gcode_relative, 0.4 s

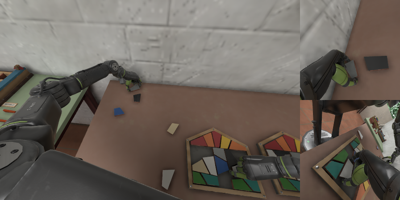R 287 -306 28, 20 8 -98, -42 91 -1, 43, tips 15 7 125, 15 85 125, 6 45 63, -10 42 56, -22 41 51. L 598 293 17, 1 0 -100, -74 67 -1, 40, tips 15 -9 124, 15 -85 125, 6 -43 74, -10 -40 66, -22 -39 59. Base. Camera 94 23 605, 59 19 -79, 31 -95 0

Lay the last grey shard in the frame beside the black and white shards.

T1 G91 G1 X-0.1 Y-0.3 Z-0.4 A0.6 B0.5 C0.0 S45.2
T1 M100 (index) 0.0 1.0 0.0
T1 M100 (middle) 0.0 -0.2 7.0
T1 M100 (ring) 0.5 -1.1 6.3
T1 M100 (little) 0.7 -1.0 2.8
T2 G91 G1 X-0.2 Y0.3 Z2.0 A0.0 B0.0 C0.0 S22.4
T2 M100 (thumb) -0.4 -13.6 -1.0
T2 M100 (index) 0.6 12.0 -1.0
T2 M100 (middle) 0.0 -0.1 -4.8
T2 M100 (ring) 0.1 0.4 -4.5
T2 M100 (little) 1.0 0.0 -2.7
